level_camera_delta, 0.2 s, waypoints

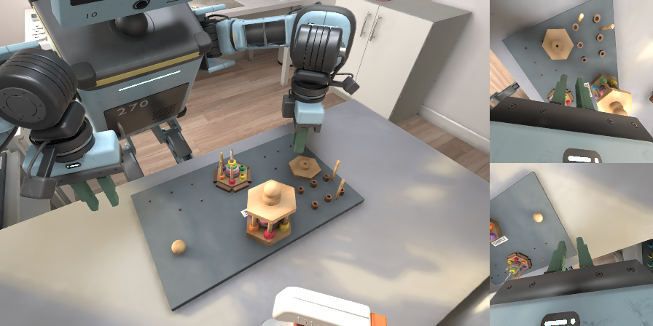R -237 365 276, 0 100 0, -95 0 -31, 21. L 121 389 452, 0 100 0, -4 0 -100, 18. Base. Camera 531, 0 71 71, 100 -1 0

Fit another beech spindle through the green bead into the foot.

R500500500 L528503500500500500500 B500500500
